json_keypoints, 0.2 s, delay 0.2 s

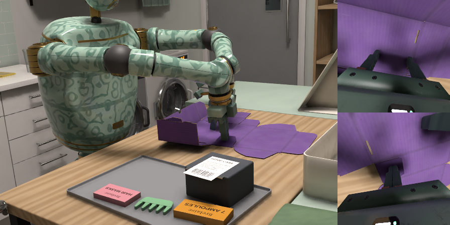R 616 3 21, -1 20 -98, -10 98 20, 0. L 522 128 16, -17 -1 -99, -6 100 0, 76. Base. Camera 1247 -1114 459, -58 77 -26, 80 59 -6
{"right": {"points": [617.0, -20.8, 138.7, 616.7, -6.8, 19.1, 614.7, 12.7, 23.0]}, "left": {"points": [541.8, 128.8, 134.4, 518.9, 175.6, 16.2, 524.3, 79.8, 16.1]}, "base": [0.0, 0.0, 0.000]}

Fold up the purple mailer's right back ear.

{"right": {"points": [615.3, -23.7, 138.5, 614.9, -12.2, 18.4, 612.4, 12.2, 23.4]}, "left": {"points": [542.3, 128.8, 124.9, 518.7, 175.9, 6.9, 523.6, 80.0, 6.7]}}
